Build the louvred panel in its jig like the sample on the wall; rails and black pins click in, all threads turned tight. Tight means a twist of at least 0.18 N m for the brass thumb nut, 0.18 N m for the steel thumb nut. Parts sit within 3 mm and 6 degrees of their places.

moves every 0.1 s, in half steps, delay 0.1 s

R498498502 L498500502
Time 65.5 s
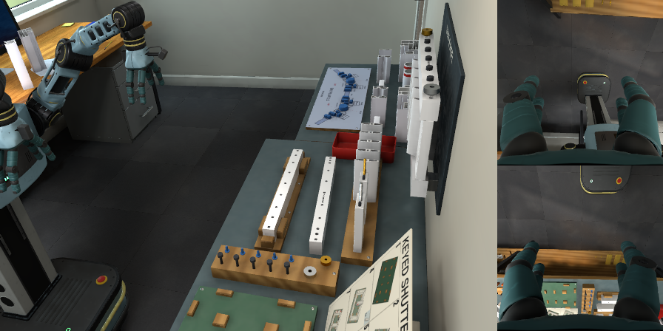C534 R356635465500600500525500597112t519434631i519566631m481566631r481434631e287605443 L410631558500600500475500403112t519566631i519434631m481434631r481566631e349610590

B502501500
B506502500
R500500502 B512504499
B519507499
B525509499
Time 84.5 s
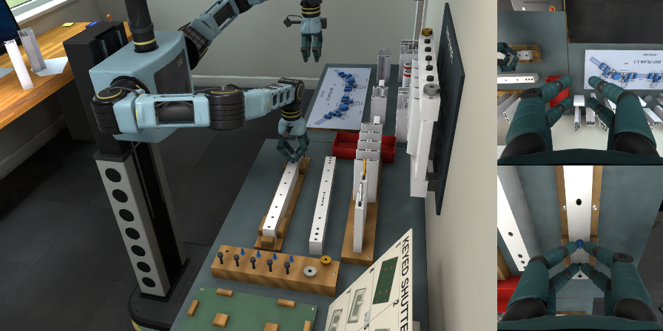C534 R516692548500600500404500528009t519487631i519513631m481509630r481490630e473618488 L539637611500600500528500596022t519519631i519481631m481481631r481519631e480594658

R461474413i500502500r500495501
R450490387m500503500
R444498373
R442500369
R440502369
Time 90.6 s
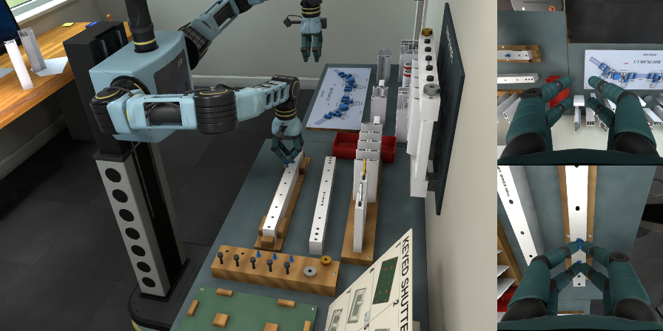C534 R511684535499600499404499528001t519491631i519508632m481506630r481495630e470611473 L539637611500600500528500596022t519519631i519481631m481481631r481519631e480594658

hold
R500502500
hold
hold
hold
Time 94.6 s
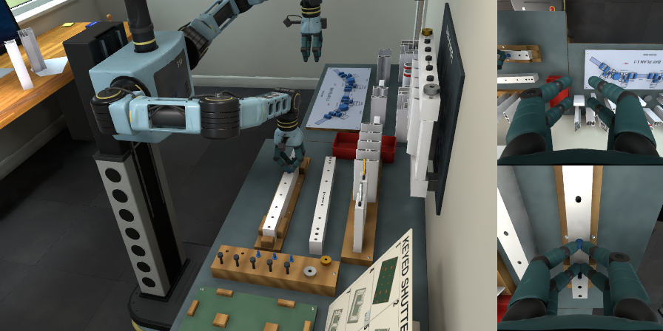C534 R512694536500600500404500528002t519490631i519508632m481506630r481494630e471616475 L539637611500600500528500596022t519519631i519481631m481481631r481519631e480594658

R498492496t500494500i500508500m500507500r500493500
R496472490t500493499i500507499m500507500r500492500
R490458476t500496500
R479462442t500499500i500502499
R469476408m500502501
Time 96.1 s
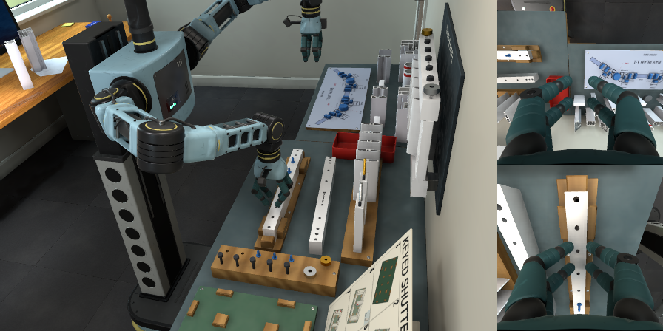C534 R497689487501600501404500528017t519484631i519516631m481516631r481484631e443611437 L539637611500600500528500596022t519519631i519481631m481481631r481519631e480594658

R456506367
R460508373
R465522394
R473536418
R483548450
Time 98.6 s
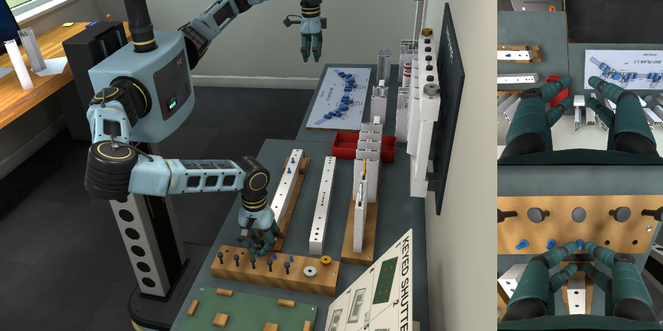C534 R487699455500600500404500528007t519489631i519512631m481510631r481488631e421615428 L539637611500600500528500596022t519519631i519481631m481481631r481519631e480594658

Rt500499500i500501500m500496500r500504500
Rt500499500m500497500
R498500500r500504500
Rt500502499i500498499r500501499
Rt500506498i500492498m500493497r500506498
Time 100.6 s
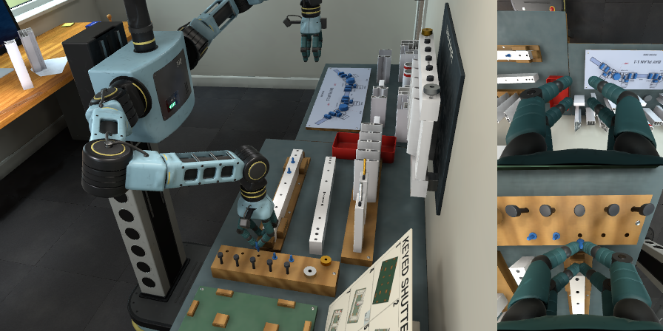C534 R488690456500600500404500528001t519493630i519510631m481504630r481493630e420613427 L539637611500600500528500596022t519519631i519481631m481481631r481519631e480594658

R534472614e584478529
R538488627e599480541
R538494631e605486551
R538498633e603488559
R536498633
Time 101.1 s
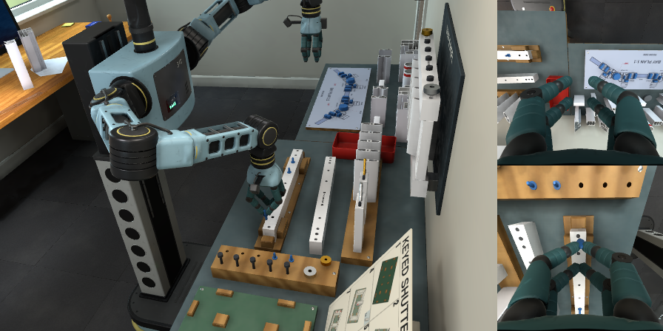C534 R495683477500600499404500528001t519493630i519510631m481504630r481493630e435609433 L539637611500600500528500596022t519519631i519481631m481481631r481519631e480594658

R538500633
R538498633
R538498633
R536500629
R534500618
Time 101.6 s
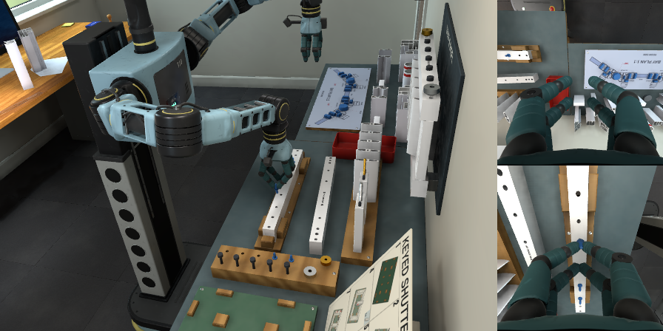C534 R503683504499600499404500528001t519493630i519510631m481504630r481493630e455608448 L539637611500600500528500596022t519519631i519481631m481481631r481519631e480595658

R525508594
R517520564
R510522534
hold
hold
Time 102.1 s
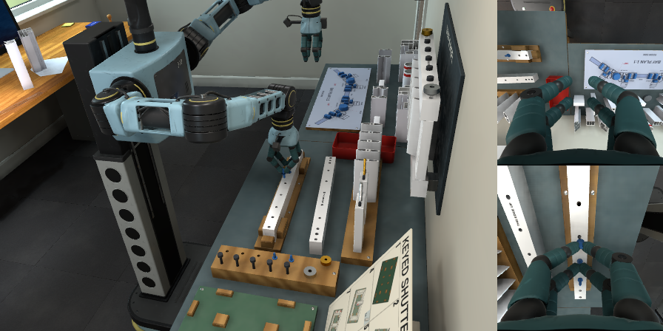C534 R508685522500600500404500528001t519493630i519510631m481504630r481493630e465610462 L539637611500600500528500596022t519519631i519481631m481481631r481519631e480595658

hold
hold
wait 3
R496500496
hold
hold
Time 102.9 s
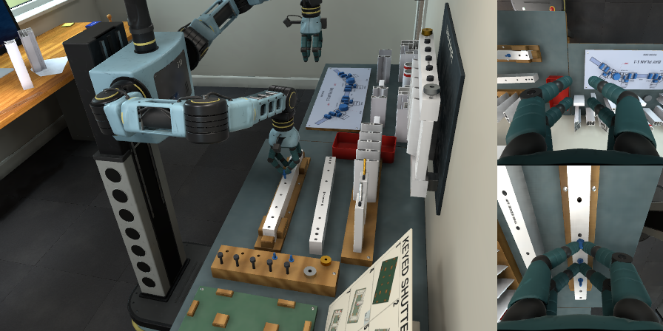C534 R509686523500600500404500528001t519493630i519510631m481504630r481493630e465611462 L539637611500600500528500596022t519519631i519481631m481481631r481519631e480595658

hold
R498498500
R498500500
R498502498500500502500
R498504498500500504500
R500506498500500506500
R500506498
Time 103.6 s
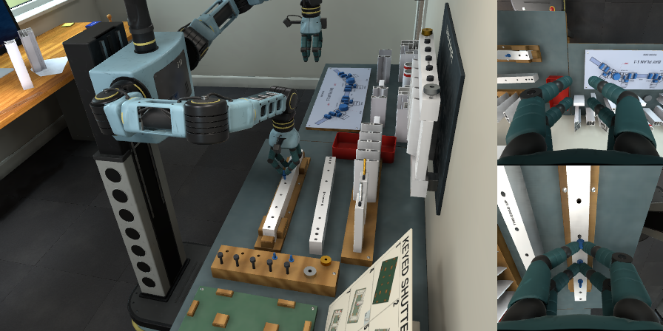C534 R508687522499600500404499528001t519493630i519510631m481504630r481493630e465611462 L539637611500600500528500596022t519519631i519481631m481481631r481519631e480595658

R500506498500500504500
R498508498500500504500
R498508498500500504500
R498508498
R498510498500500502500
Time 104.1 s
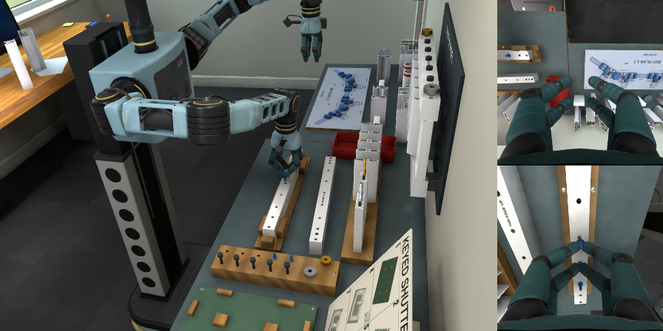C534 R509689522495600500404496528001t519493630i519510631m481504630r481493630e466613463 L539637611500600500528500596022t519519631i519481631m481481631r481519631e480595658

R498512498
R498514498
R498514498t500508497i500485493m500487493
R498514500
R498512500
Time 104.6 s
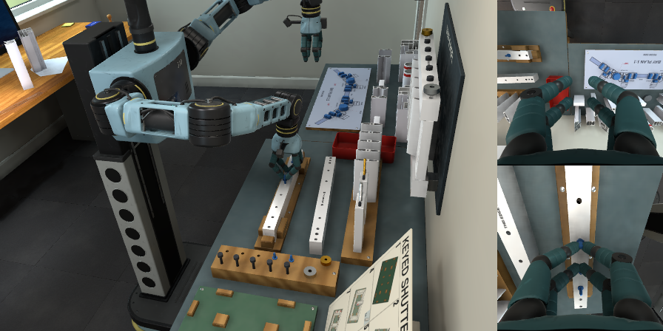C534 R509691522495600500404495528001t519492631i519510630m481504630r481493630e467614464 L539637611500600500528500596022t519519631i519481631m481481631r481519631e480595658

R498512500
R498514498
R496514498
R496510498
hold
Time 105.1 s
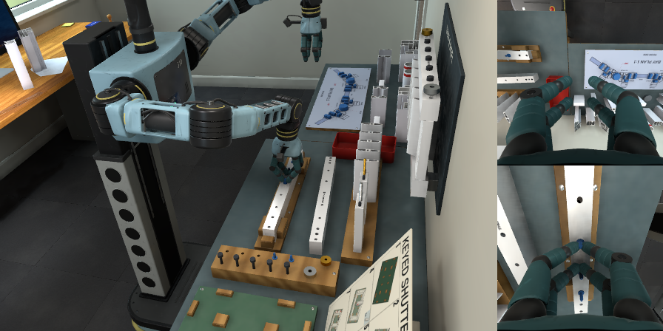C534 R509694522495600500404495528001t519492631i519509630m481504630r481493630e467615464 L539637611500600500528500596022t519519631i519481631m481481631r481519631e480595658

hold
Rt500506498i500491496m500491496r500508496
R498500500t500501499i500498499m500498499r500502499
Rt500498500i500502500m500502500r500498500
R498496498t500496500i500503500m500504500r500496500
R496478490t500493500i500506500m500508500r500493500
R494458474t500493500i500507500m500509500r500492500
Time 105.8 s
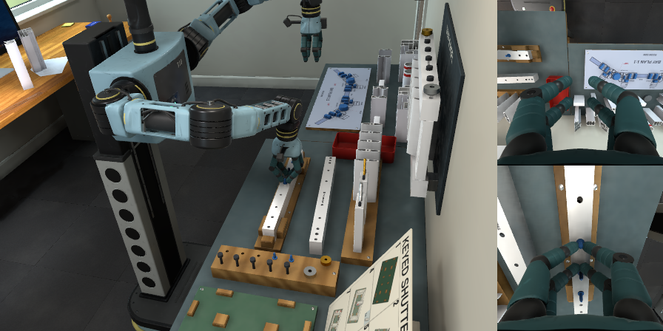C534 R509694522495600500404495528005t519490631i519512631m481507631r481492630e467616464 L539637611500600500528500596022t519519631i519481631m481481631r481519631e480595658

R487460436500500498500i500503500
R481474398t500498500e453474425
R476490368500500498500
R474498356500500498500
R472502352500500496500
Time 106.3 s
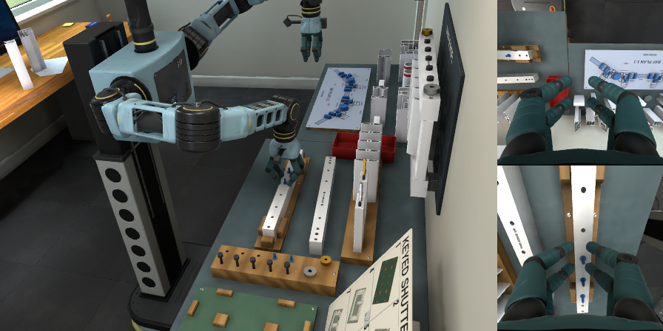C534 R507689509496600500404496528016t519484631i519516631m481515631r481484630e460611454 L539637611500600500528500596022t519519631i519481631m481481631r481519631e480594658

R472504352
R472504350
R472504350498500498500
R474504350498500498500
R474506354498500496500
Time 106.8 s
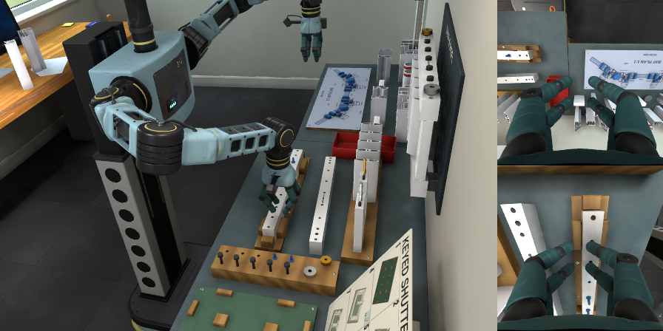C534 R502689479498600501404498528016t519484631i519516631m481516631r481484630e442611437 L539637611500600500528500596022t519519631i519481631m481481631r481519631e480594658

R476516368e432506467
R480528390
R485544426
R491550460
R494540484
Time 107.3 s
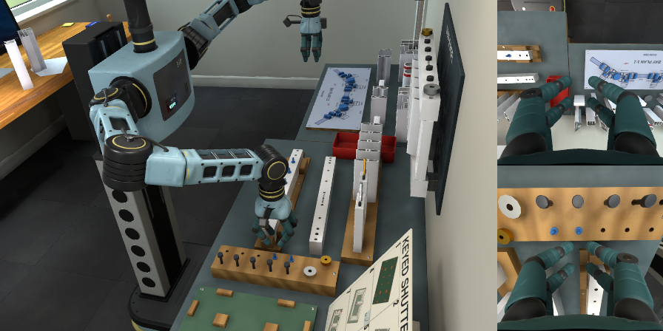C534 R498693454500600500404500528016t519484631i519516631m481516631r481484630e429613430 L539637611500600500528500596022t519519631i519481631m481481631r481519631e480594658

hold
R498508500
hold
hold
hold
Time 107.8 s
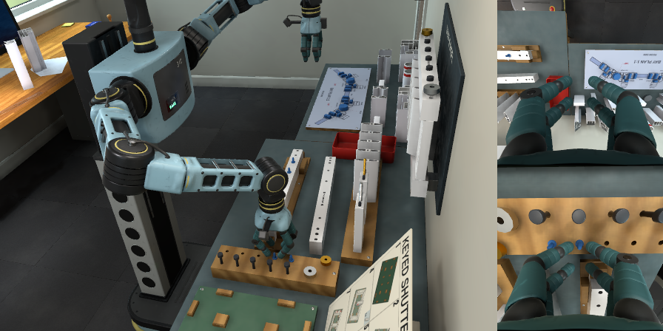C534 R497699452500600500404500528016t519484631i519516631m481516631r481484630e429615430 L539637611500600500528500596022t519519631i519481631m481481631r481519631e480594658

hold
hold
R500498502
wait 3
R498502502t500505500i500496500m500495500r500503500
hold
Rt500505500
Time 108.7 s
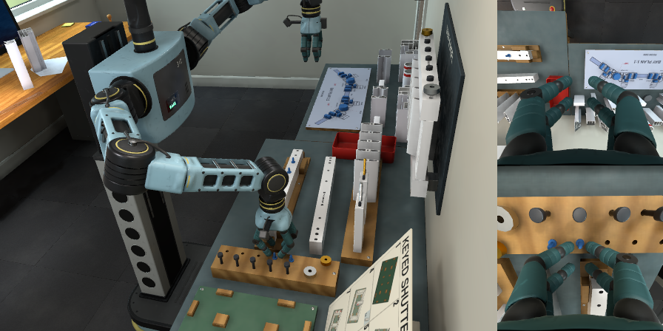C534 R497699452500600500404500528012t519486631i519514631m481514631r481485630e430615430 L539637611500600500528500596022t519519631i519481631m481481631r481519631e480594658

R498502500t500505500i500496500m500495500r500503500
R498500500t500505500i500496500m500495500r500503500
Rt500505500r500503500
Rt500499500i500501500m500495500r500503501
R498496500r500503501
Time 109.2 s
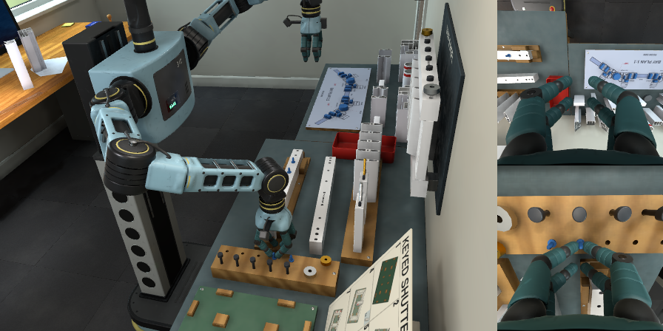C534 R497699452500600500404500528003t519491632i519511631m481507631r481489630e430615430 L539637611500600500528500596022t519519631i519481631m481481631r481519631e480594658

R498476500r500504500
R498452502r500505500
R500426514t500501500i500499500r500502500
R502414532t500505498i500494498m500493497r500506497
R505428566t500509496i500488495m500487494r500511494
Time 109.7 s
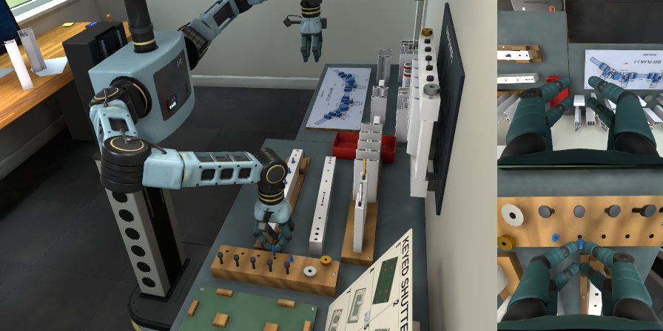C534 R497691453500600500404500528005t519490631i519512631m481506631r481492632e428613430 L539637611500600500528500596022t519519631i519481631m481481631r481519631e480594658

R511452596t500510496i500485494m500484492r500515493e542478519
R514476620r500514493e562482529
R514488630i500487494e571484537
R514496632e575490543
R514496634e579492551
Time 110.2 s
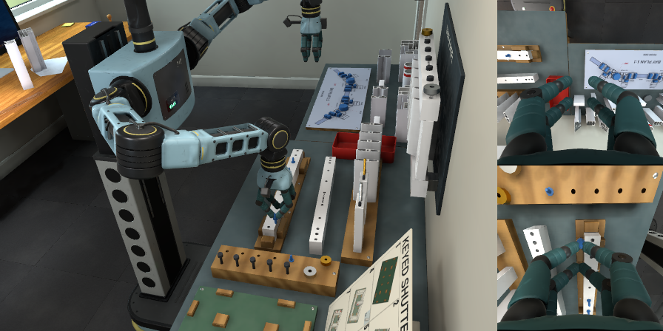C534 R500683473500600499404500528001t519493630i519510630m481504631r481493631e436609433 L539637611500600500528500596022t519519631i519481631m481481631r481519631e480594658

R514498634e579494557
R512498632e577494563
R512500626
R510502612
R507512584502500498500
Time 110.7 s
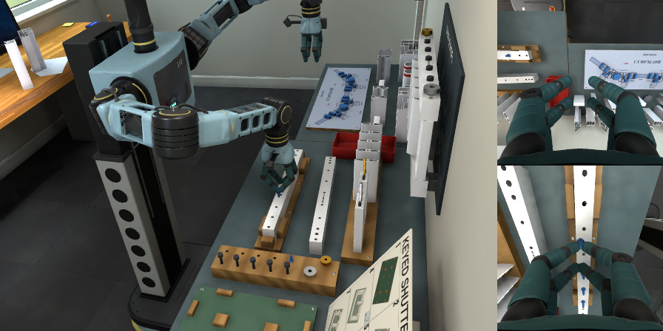C534 R504683500499600499404500528001t519492630i519510630m481504631r481493631e452608445 L539637611500600500528500596022t519519631i519481631m481481631r481519631e480594658

R503520554
R502518528
hold
hold
hold
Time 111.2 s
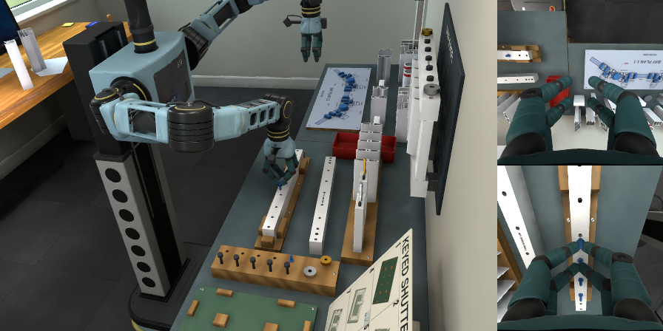C534 R505686509500600500404500528001t519492630i519510630m481504631r481493631e459609452 L539637611500600500528500596022t519519631i519481631m481481631r481519631e480594658

hold
hold
hold
R496500496
hold
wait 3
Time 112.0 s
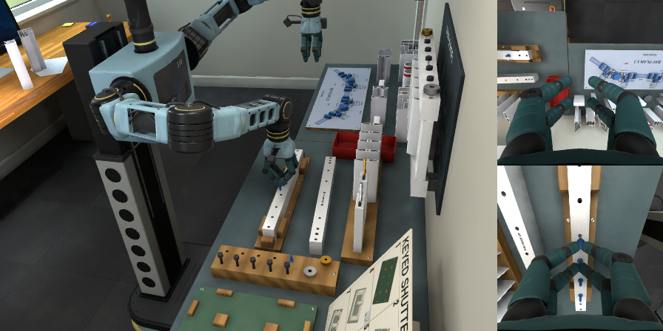C534 R505686509500600500404500528001t519492630i519510630m481504631r481493631e458609452 L539637611500600500528500596022t519519631i519481631m481481631r481519631e480594658

R498502498
R498506498
R498510498
R498512498
R498512498
R498514500
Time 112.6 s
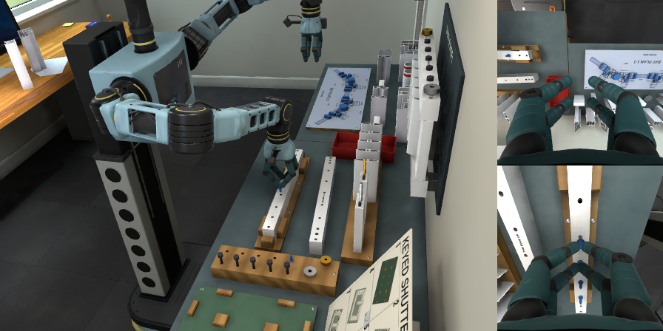C534 R505688509500600500404500528001t519492630i519510630m481504631r481493631e458610452 L539637611500600500528500596022t519519631i519481631m481481631r481519631e480594658

R498514500
R498514500
R498514498
R498514498
R498514498
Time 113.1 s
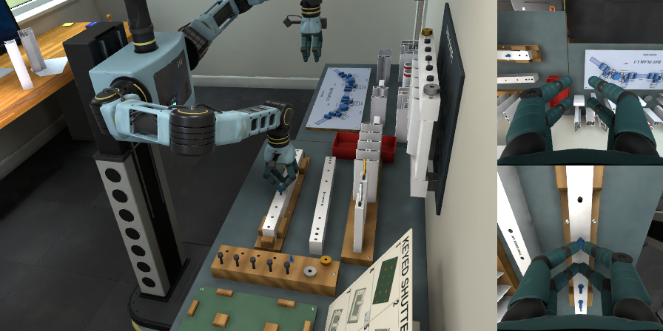C534 R505691509500600500404500528001t519492630i519510630m481504631r481493631e459611452 L539637611500600500528500596022t519519631i519481631m481481631r481519631e480594658

R498512498
R498512498
R496514500
R496512500
hold
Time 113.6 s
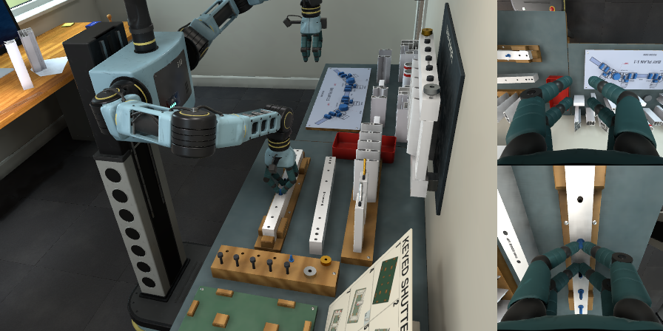C534 R505694509500600500404500528001t519492630i519510630m481504631r481493631e459613452 L539637611500600500528500596022t519519631i519481631m481481631r481519631e480594658

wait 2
R498500498t500504499i500493498m500493497r500507497
Rt500501500i500501500m500499500r500499500
Rt500498500i500502500m500502500r500498500
R498496498t500496500i500504500m500504500r500496500
R496480492t500492500i500507500m500511500r500494500
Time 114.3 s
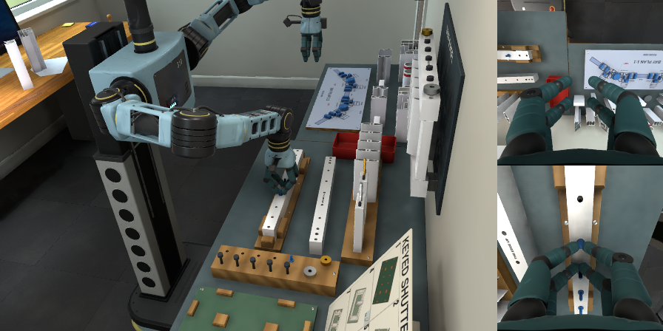C534 R505694509500600500404500528004t519491631i519511631m481505631r481491631e459613453 L539637611500600500528500596022t519519631i519481631m481481631r481519631e480594658

R498462482i500507500
R501460450t500496500i500502500m500508500r500496500
R501472416
R502488386
R502498372r500499500
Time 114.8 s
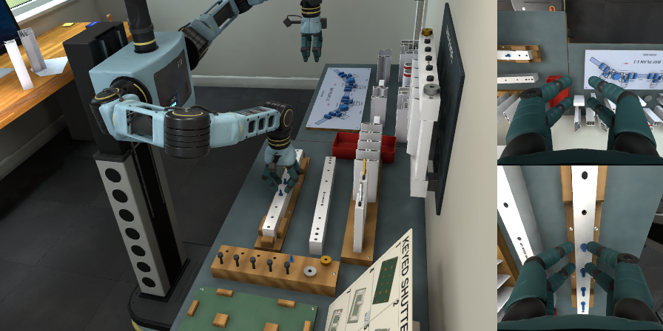C534 R505689503501600500404501528016t519484631i519516631m481515631r481485631e456611448 L539637611500600500528500596022t519519631i519481631m481481631r481519631e480594658

R504502366e445500451
R504502366
R504504366
R504504366
R504504366
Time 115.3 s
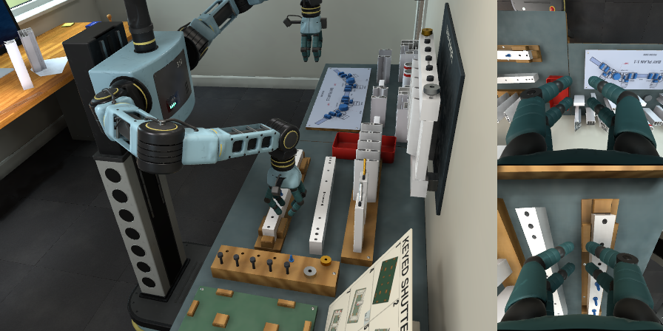C534 R506689476500600500404500528015t519484631i519516631m481516631r481484631e444611438 L539637611500600500528500596022t519519631i519481631m481481631r481519631e480594658

R504506370
R502518390
R501534414
R501546446
R500548470
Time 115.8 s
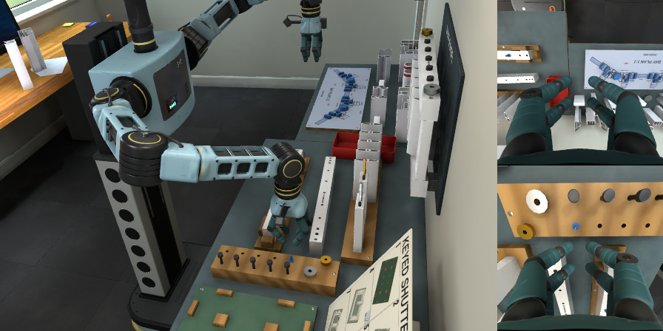C534 R507692452500600501404500528015t519484631i519516631m481516631r481484631e436614433 L539637611500600500528500596022t519519631i519481631m481481631r481519631e480594658

R498536488
hold
hold
hold
hold
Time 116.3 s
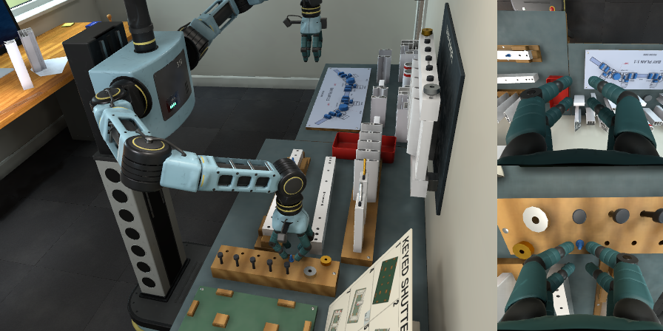C534 R507698449500600500404500528015t519484631i519516631m481516631r481484631e437616433 L539637611500600500528500596022t519519631i519481631m481481631r481519631e480594658

hold
hold
R498500502
hold
R500498502
R500498502
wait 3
R498502500t500505500i500496501m500495500r500505500
hold
Rt500505500i500496500m500495500r500505500
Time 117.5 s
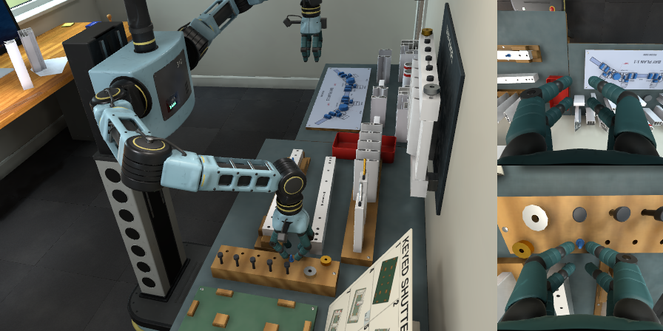C534 R507699449500600500404500528012t519486631i519514631m481514631r481486631e437616433 L539637611500600500528500596022t519519631i519481631m481481631r481519631e480594658

Rt500505500i500495500m500494500r500505500
R496500500t500505500i500494500m500495500r500505500
Rt500505500m500494500r500505500
Rt500501500i500498500m500497500
R498496500t500504497i500493496m500495497r500505497
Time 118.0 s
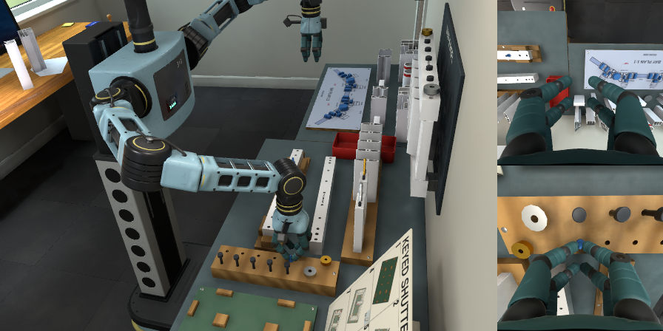C534 R507699449500600500404500528003t519491632i519510632m481507632r481492631e437617433 L539637611500600500528500596022t519519631i519481631m481481631r481519631e480594658

R498478500t500508496i500488494m500490495r500510495
R498452502t500511495i500484492m500486493r500513493e496476498 Le502500498
R496426514i500485493
R492414534
R487428568
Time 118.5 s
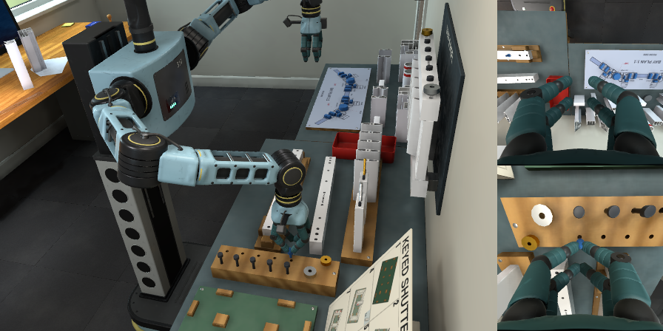C534 R507691450501600500404501528001t519492631i519509631m481505630r481494630e436614433 L539637611500600500528500596022t519519631i519481631m481481631r481519631e480594658

R485452598t500509496
R482474620
R480488630
R478494632
R476498632e552488535
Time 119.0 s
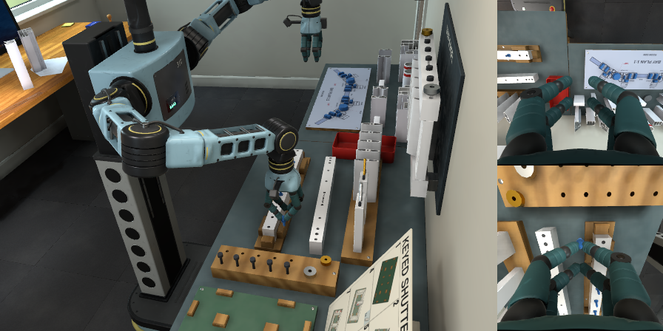C534 R505683471501600499404501528001t519492631i519509631m481505630r481494630e438609434 L539637611500600500528500596022t519519631i519481631m481481631r481519631e480594658

R478498626
R480502614
R485512584
R489522556
R492520528
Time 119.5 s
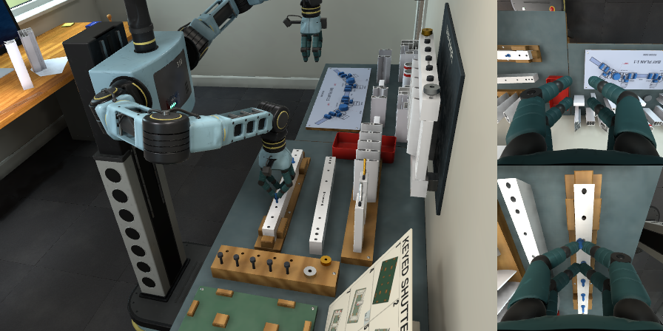C534 R501684493500600499404501528001t519492631i519509631m481505630r481494630e448608441 L539637611500600500528500596022t519519631i519481631m481481631r481519631e480594658

hold
hold
R498500500
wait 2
R498502500
R498506498
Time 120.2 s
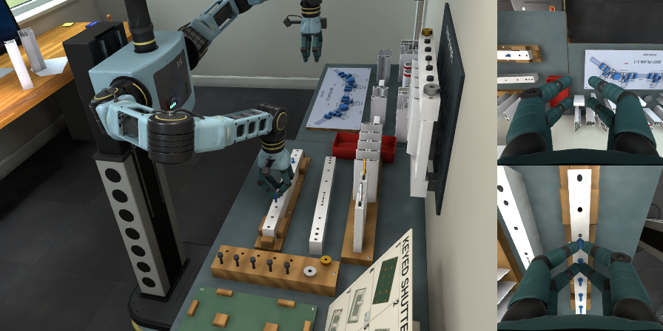C534 R501686496500600500404500528001t519492631i519509631m481505630r481494630e450609443 L539637611500600500528500596022t519519631i519481631m481481631r481519631e480594658

R496510498
R496512498
R496514498
R498514500
R498514500
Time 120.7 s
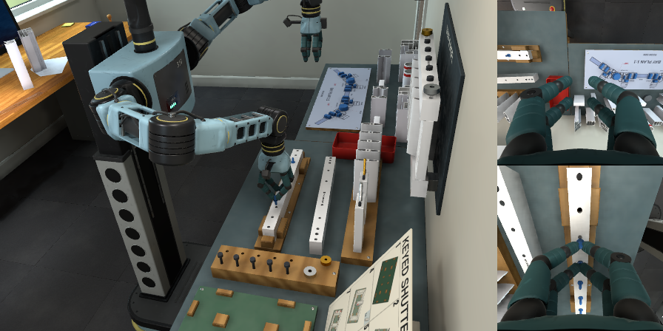C534 R501688495500600500404500528001t519492631i519509631m481505630r481494630e450610443 L539637611500600500528500596022t519519631i519481631m481481631r481519631e480594658

R498514500
R498514498
R498514498
R498514498
R498514500
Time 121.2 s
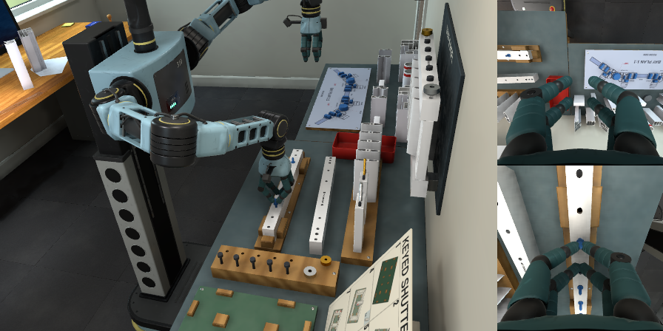C534 R501691495500600500404500528001t519492631i519509631m481505630r481494630e450611443 L539637611500600500528500596022t519519631i519481631m481481631r481519631e480594658

R498514500
R498514500
R498510500
R498506498
hold
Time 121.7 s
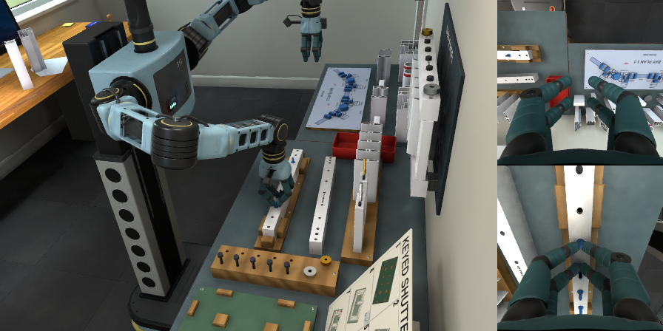C534 R501694495500600500404500528001t519492631i519509631m481505630r481494630e451612443 L539637611500600500528500596022t519519631i519481631m481481631r481519631e480594658

hold
R498502500t500504498i500492497m500494497r500506497
Rt500499500i500500501m500499500r500499500
R498500500t500498500i500502500m500502500r500498500
R498496500t500496500i500504500m500504500r500496500
R500476498t500490500i500511499m500512500r500490500
R504448492t500482500i500518499m500518500r500483500
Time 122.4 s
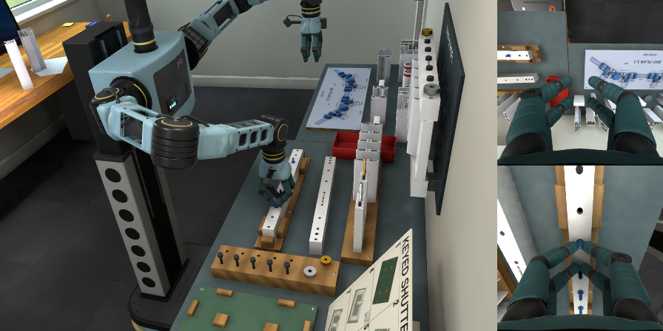C534 R501694495500600500404500528005t519489631i519511631m481507631r481491631e451612443 L539637611500600500528500596022t519519631i519481631m481481631r481519631e480594658

R522420478t500487500i500513499m500516500
R541402465i500508500m500511500r500490500
R557392453i500502500
R565388447e502458510
R567386445
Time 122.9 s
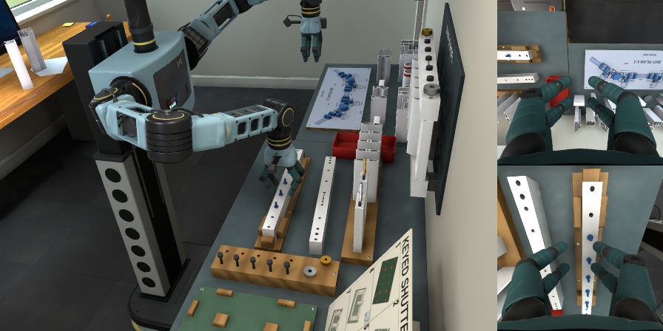C534 R506679491500600500404500528036t519474631i519526631m481525631r481475631e449607442 L539637611500600500528500596022t519519631i519481631m481481631r481519631e480594658

R569384445
R567388445
R563394447
R553412455
R538430467
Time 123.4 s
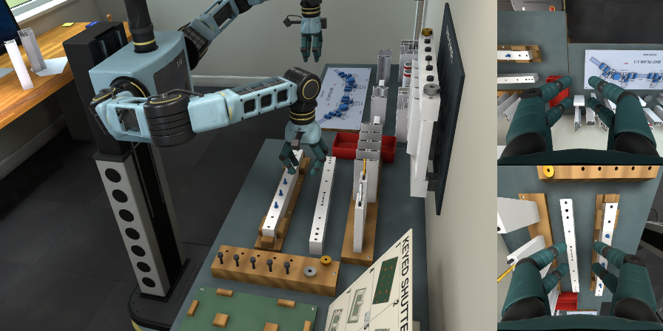C534 R520657480500600500404500528036t519474631i519526631m481526631r481474631e451600446 L539637611500600500528500596022t519519631i519481631m481481631r481519631e480594658

R522456478
hold
hold
hold
R498500500500500500500
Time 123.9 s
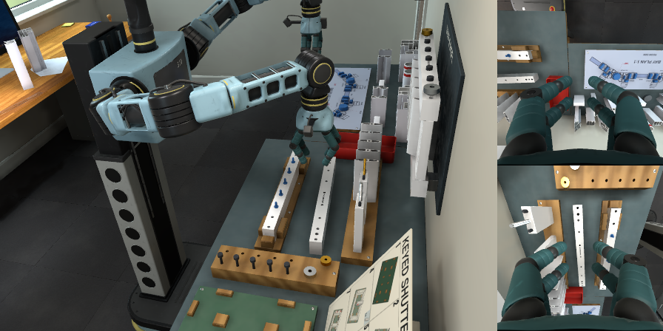C534 R526648475500600500404500528036t519474631i519526631m481526631r481474631e453597449 L539637611500600500528500596022t519519631i519481631m481481631r481519631e480594658

R498500500
hold
hold
B503499500
B512496500
B525491500
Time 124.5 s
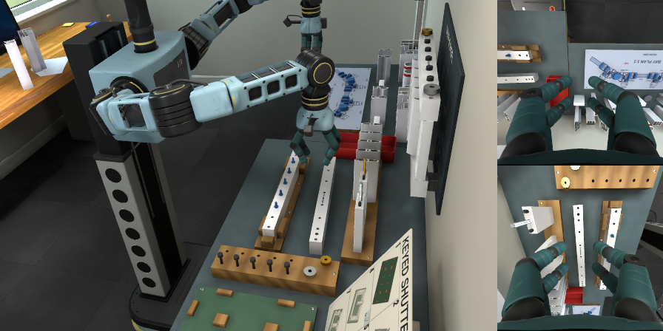C534 R526648475500600500404500528036t519474631i519526631m481526631r481474631e454597449 L539637611500600500528500596022t519519631i519481631m481481631r481519631e480594658

B536487499
B543485499
B544484499
B540486500
B531489500
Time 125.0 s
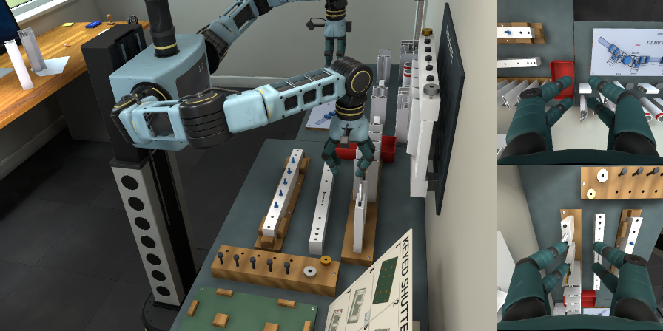C534 R545649461500600500404499528036t519474631i519526631m481526631r481474631e470597438 L558637596499600500528500596022t519519631i519481631m481481631r481519631e496594646

B518493500
hold
hold
hold
hold
